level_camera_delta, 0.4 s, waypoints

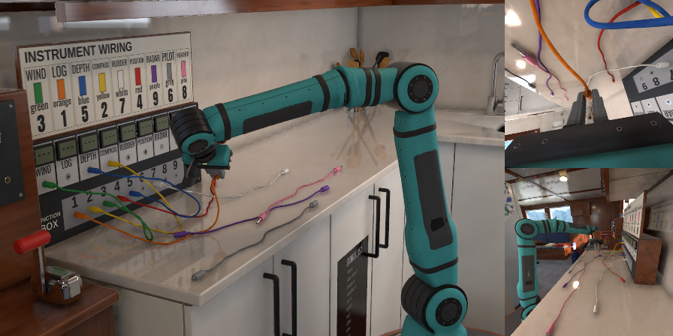R -98 423 1589, 20 64 74, -97 0 26, 13. Camera 541, -1 25 97, 100 2 0

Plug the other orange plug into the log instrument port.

R410466444500444501487
